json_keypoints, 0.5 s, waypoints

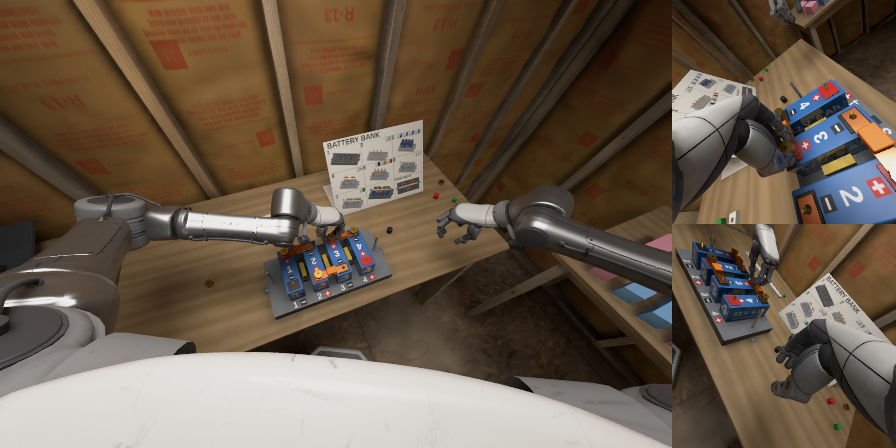R 505 -300 194, 1 0 -100, 55 83 1, 29, tips 15 28 134, 26 73 135, 7 73 135, -11 44 71. L 513 60 126, 1 1 -100, -51 86 0, 16, tips 16 -34 134, 25 -66 135, 5 -66 134, -11 -44 62. Base. Head 5 55. Camera 126 7 761, 57 5 -82, 9 -100 0
{"right": {"points": [504.1, -300.3, 313.6, 491.6, -320.2, 193.4, 518.5, -279.8, 193.7], "thumb": [14.9, 28.3, 134.4], "index": [25.7, 73.1, 135.2], "middle": [6.6, 73.0, 135.2], "ring": [-10.9, 43.6, 71.2]}, "left": {"points": [511.9, 58.9, 246.2, 504.1, 75.4, 126.3, 522.2, 44.8, 126.1], "thumb": [15.9, -34.1, 133.8], "index": [24.8, -65.8, 134.9], "middle": [5.2, -65.9, 134.0], "ring": [-10.7, -44.4, 62.4]}, "base": [0.0, 0.0, 0.000], "head": [0.093, 0.961]}

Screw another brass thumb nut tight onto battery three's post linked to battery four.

{"right": {"points": [504.6, -301.0, 313.1, 492.1, -320.9, 193.0, 518.9, -280.6, 193.3], "thumb": [15.1, 28.3, 134.4], "index": [26.0, 73.4, 135.7], "middle": [6.4, 73.6, 135.2], "ring": [-11.0, 43.6, 70.4]}, "left": {"points": [514.6, 60.7, 244.8, 517.0, 70.4, 124.8, 511.8, 51.1, 124.8], "thumb": [17.0, -62.9, 122.5], "index": [23.0, -50.4, 129.4], "middle": [6.1, -55.4, 129.6], "ring": [-10.7, -46.1, 60.5]}, "head": [0.095, 0.961]}
